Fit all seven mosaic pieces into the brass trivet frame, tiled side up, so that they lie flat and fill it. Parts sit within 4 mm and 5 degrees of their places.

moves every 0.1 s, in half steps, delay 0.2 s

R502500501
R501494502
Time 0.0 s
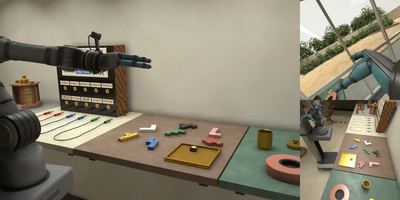C512 R494512434595520522525490404081t513490603i518589604m503590605e365506461

R501480502e501482498
R501462502e501464498
R502448501e500448500
R502448501e499444502
R502458501e501454502
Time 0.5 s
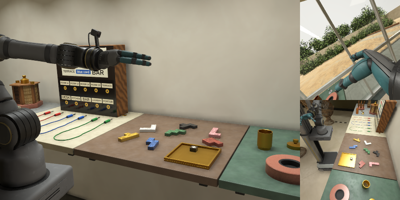C512 R494509434595520522525490404081t513490603i518589604m503590605e365501460

hold
hold
hold
hold
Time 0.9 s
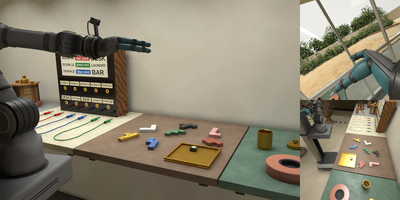C512 R494502434595520522525490404081t513490603i518589604m503590605e365495461

hold
hold
Ri501500500m501500500
Ri502500500
Rm502500500
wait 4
R503500503
R507498510500496500500
R518494530499486502500
R531490557499474502500e516484475
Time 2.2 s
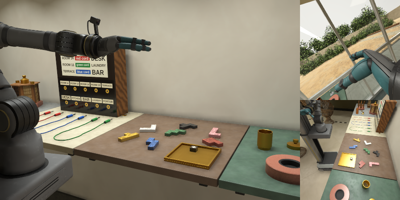C512 R494502434595520523525490404081t513490603i520589604m506590605e365495460

R547490589499458504500
R557492619500446508500
R560500651498432514500
R557512677498424520500e570462445
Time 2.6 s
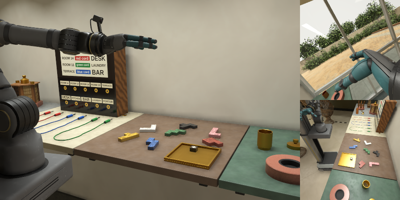C512 R499501444590521537540490409081t513490603i520589604m506590605e369492455

R546532699495416530500e586460442
R530556711491414539500e603464453
R511584712481416551500e616470465
R493610704471422556500e625480484
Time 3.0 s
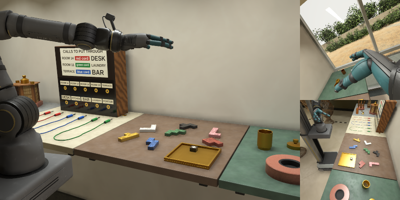C512 R507505478558534574579498439081t513490603i520589604m506590605e382485447

R475632684457430560500e631490507
R466650661445442559500
R462656631434456554500
R466656601425470543500e609522569
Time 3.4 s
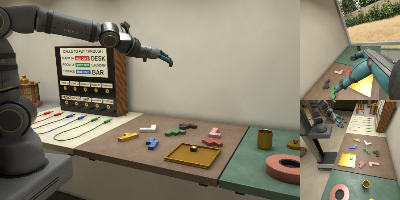C512 R504523507515558580594516471081t513490603i520589604m506590605e403483446

R474642576421482529500e592532583
R481626557419490514500
R491602545423496498500
R498578535431500488500
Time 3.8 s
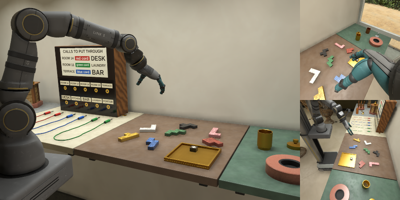C512 R497551524484588545593529477081t513490603i520589604m506590605e420487459

R503556532442502479500
R504536528453504476500
R505522524465504477500
R503512518478502483500
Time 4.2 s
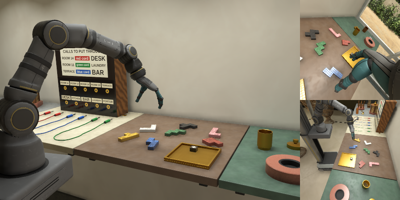C512 R498563528492599510594511469081t513490603i520589604m506590605e425494472

R504506509488500490500
R501502504495500494500
hold
R500500500
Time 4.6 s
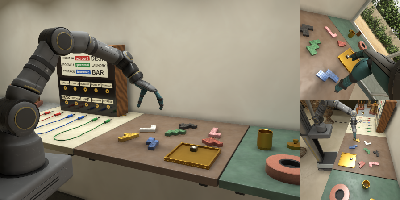C512 R498565530499600500594501467081t513490603i520589604m506590605e425497477

hold
hold
R500510500t500503501i500494501m500497500
R500524500t500508501i500492501m500491500
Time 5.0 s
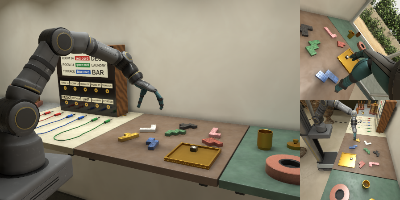C512 R498565530500600500594500467081t513490603i520589604m506590605e425497477

R500550500t500511501m500489500
R502570501t500506500i500495500m500495500
R502586499t500504500i500496500m500496500e518522518
R502594499t500509501i500494501m500495500
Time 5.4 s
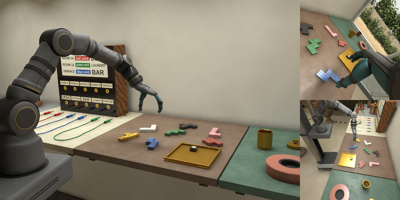C512 R498571530500600500594500467068t513499605i520580605m505580605e425498479

R501596498t500501500i500499500m500498500
R500590500
R500574500
R500552500
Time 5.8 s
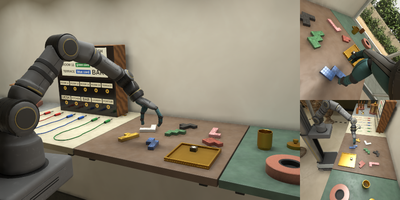C512 R499587530500600500594500467062t513502605i520577606m505577605e428503483

R500530500
hold
hold
hold
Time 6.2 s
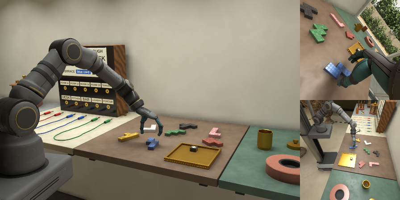C512 R498594530500600500594500467064t513501605i520578605m505578605e429506485

hold
R502510501
R504524501
R506534502499498502500
R508536502
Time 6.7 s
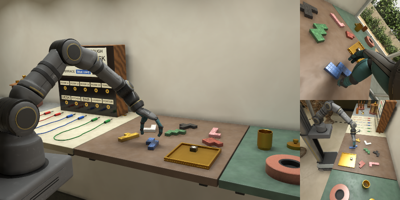C512 R499595530500600500594500467064t513501605i520578605m505578605e429507486

R506532502
R504528501
R500522500
R500518500
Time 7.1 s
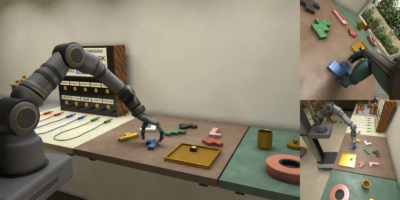C512 R500601530499600500595501468064t513501605i520578605m505578605e431510488

hold
hold
hold
R500500500
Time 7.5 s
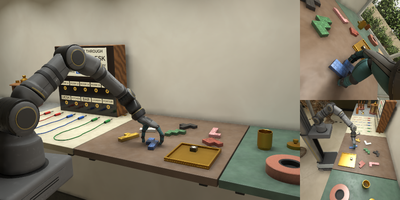C512 R500603530499600500595501468064t513501605i520578605m505578605e431511488

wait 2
R500502500
R500504500501500498500
R500506500
R500508500
R500508500
R500508500
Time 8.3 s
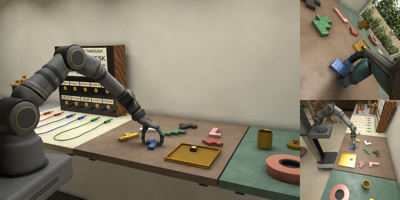C512 R500604530500600500595500468064t513501605i520578605m505578605e431511489

R500508500
R500510500
R500500500
hold
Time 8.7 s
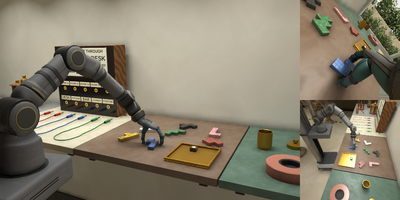C512 R499605530501600500595499468064t513501605i520578605m505578605e431512489

hold
hold
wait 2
R502494501t500503500i500497500m500496500
R502490501499502502500t500505500i500498500m500498500
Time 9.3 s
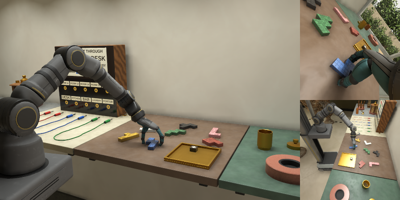C512 R499605530500600500595500468065t513501604i520578605m505578605e431512489

R502490501t500511500i500495500m500494500
Rt501519499i500491500m500491499
Rt500501500i500499500m500498500
Rt500499500i501500500m500499500
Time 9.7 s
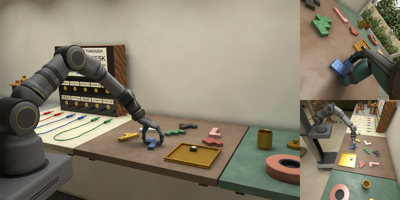C512 R500604530500600500594500467049t513511605i520572605m505572605e431511489

Rt500507499i500496500m500496500
Rt501517498i499491500m500492499
Rt501521496i499490499m500490498
hold
Rt501521496i499489499m500489498
Rt501520496
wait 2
R500488500
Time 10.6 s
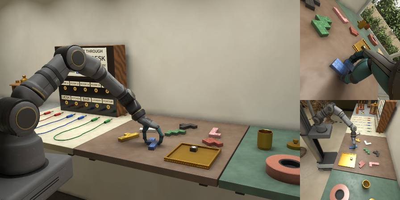C512 R500604530500600500594500467046t513512604i520571605m506571605e431511489

R502476499
R509460492
R520450483
R540450464500504500500
R560460445498506499500
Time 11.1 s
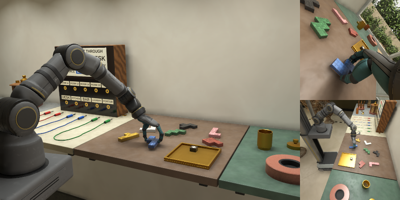C512 R500600530500600500594500467046t513512604i520571605m506571605e431509487

R579474429498510499500
R590486420498510499500
R596494413500510500500
R597498412500510500500
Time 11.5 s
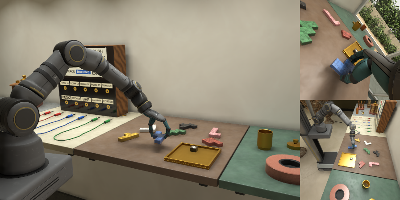C512 R510594521500600499593500464046t513512604i520571605m506571605e435508482

R597500412500510500500
R594500413499510502500
R594500413498510501500
R594500415498510499500
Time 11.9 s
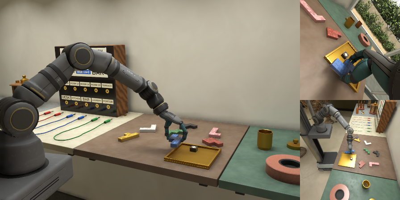C512 R526594506499600499591500458046t513512604i520571605m506571605e443511478

R588504421498508499500
R576508431500508500500
R554510449
R534510468
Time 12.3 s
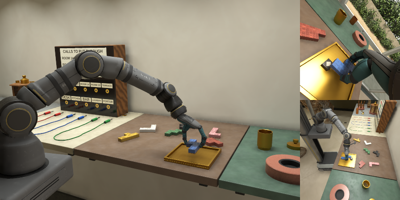C512 R543594491498600498588501453046t513512604i520571605m506571605e452519473

R517506486
hold
hold
hold
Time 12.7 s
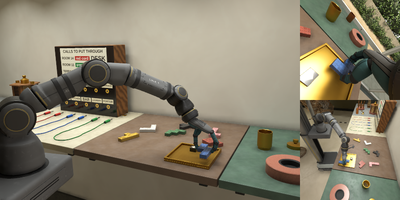C512 R547596487498600498588501452046t513512604i520571605m506571605e455523471

hold
R500500500501500498500
R500504500
R502508501
R501508502
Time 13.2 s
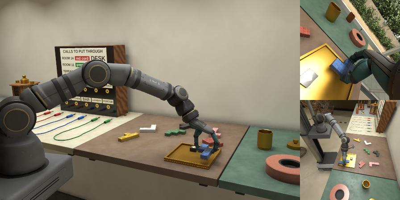C512 R547596487499600499588501452046t513512604i520571605m506571605e455523471

R501508502
R499508502
R498510499
R498510499
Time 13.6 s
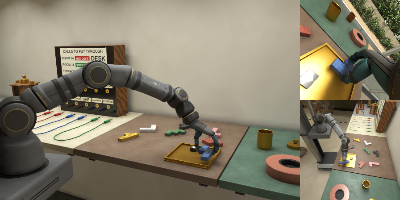C512 R548598487499600499588500452046t513512604i520571605m506571605e455524471

R498508499
R500508500e504504493
R500508500
R500508500
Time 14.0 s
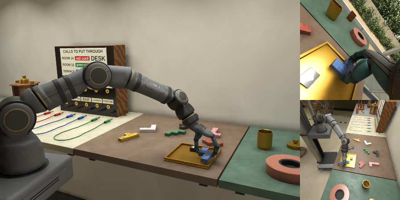C512 R548600487499600499588500452046t513512604i520571605m506571605e455524471

hold
hold
hold
Rt501515498i500492500m499491499
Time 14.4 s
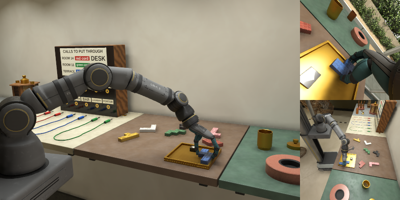C512 R548601487499600499588500452046t513512604i520571605m506571605e456525471

Rt500505500i500497500m500497500
Rt500499500i500501500m500501500
Rt500499500
Rt500499500i500502500m500502500
Rt500498500i500503500m500502500
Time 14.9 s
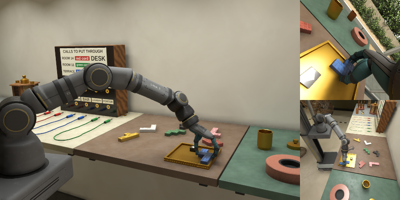C512 R548601487499600499588500452050t513510605i520572605m506572605e456525471

R500500500t500495500i500504500m500504500
Rt500495500i500502500m500502500
Ri500499500
Ri500499500m500499500
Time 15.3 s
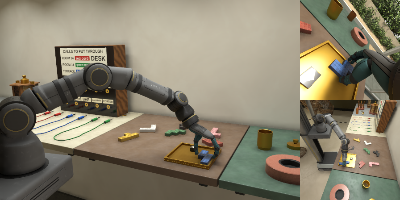C512 R548601487499600499588500452057t513505605i520575605m506575605e456525471

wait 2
R499490502
R499482502
R498468501
R495464503500496500500t500497500i500503500m500503500
R488468511500488500500
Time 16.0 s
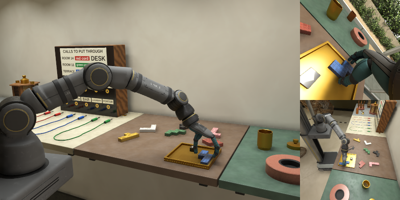C512 R548598487499600499588500452057t513504605i520574605m506574605e455524470

R480480519500478500500t500497500m500503500
R468490530500466500500
R460496536500458500500
R455498541500454500500
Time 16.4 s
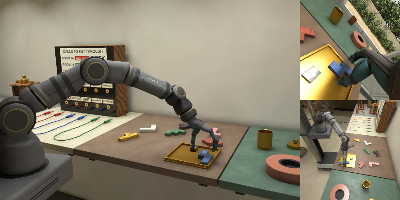C512 R545595490499600499592500461063t513502605i520577605m506577605e453518470

R454498543500452500500
R454500543502452501500
R454500543502450501500
R455500541502452501500
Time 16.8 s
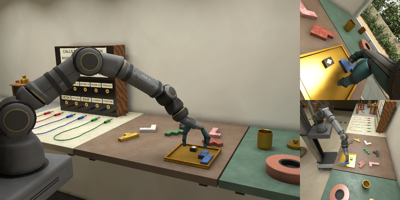C512 R538594497500600499599500487064t513501605i520577605m506577605e448511468

R454498543500452500500
R454498543500452500500
R454500543500450500500
R454500543500450500500
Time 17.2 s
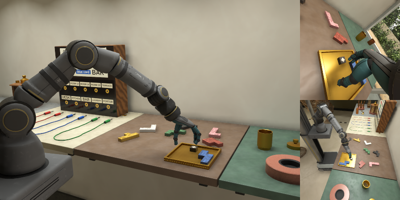C512 R530594504500600499599500515064t513501605i520577605m506577605e446506465

R454498543500450500500
R454498543500452500500
R454500543501452502500
R454500543501452502500
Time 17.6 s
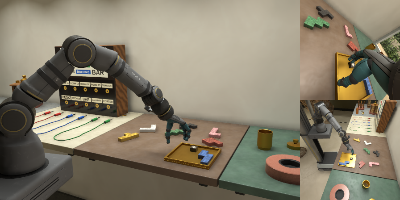C512 R521594511501600499589500546064t513501605i520577605m506577605e446504460

R454500543501452502500
R454500543500450500500
R454500543500450500500
R454500543500450500500
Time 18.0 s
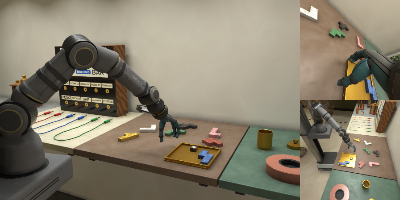C512 R514594519501600499573500569064t513501605i520577605m506577605e449505453

R455500541502452501500
R455498541502452501500e533538460
R455498541502452501500
R456498543500450500500
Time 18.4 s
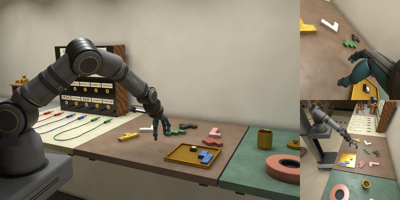C512 R506594526501600500551500586064t513501605i520577605m506577605e453509447

R456500543500450500500
R454500543500450500500
R454500543501452502500
R454500543501452502500
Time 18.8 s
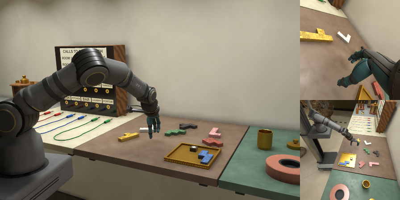C512 R500594532501600500528500596064t513501605i520577605m506577605e458517444

R454500543499452502500
R454500543500452500500
R454498543500450500500
R454498543500450500500
